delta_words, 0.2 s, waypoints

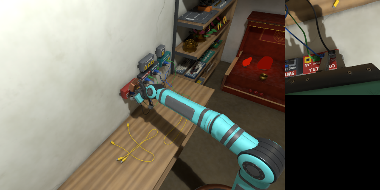R -106 773 807, -64 61 46, -59 0 -81, 20. Camera 1037, -4 68 73, 100 6 0

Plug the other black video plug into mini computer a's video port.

R left 5 up 1 away 4 tipaway 0 close 20
